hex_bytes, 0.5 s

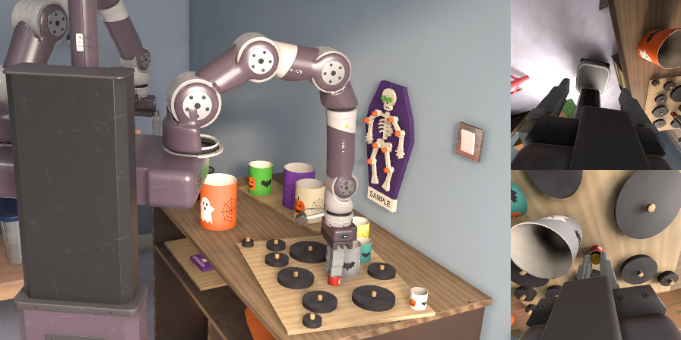R 217 757 1455, 0 100 0, 22 0 -98, 18. L -305 533 1743, 0 100 0, 100 0 -8, 94. Base. Camera 807, 1 33 94, 100 -3 0

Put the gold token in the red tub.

8037FD80E800800800A53800800800800800800000800800800
